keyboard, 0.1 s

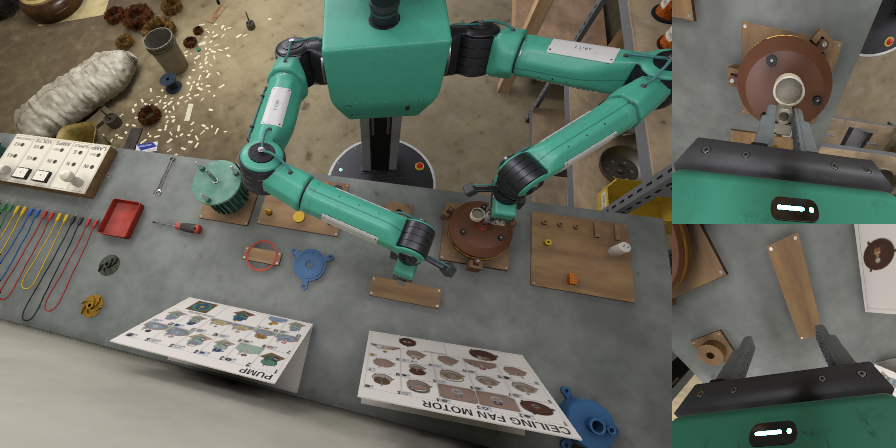R 88 876 230, 0 100 0, -38 0 -93, 80. L 323 860 364, 0 100 -1, 22 1 98, 21. Base. Camera 1810, -11 92 38, 99 12 0

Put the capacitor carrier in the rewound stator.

L> d1 f2 x21
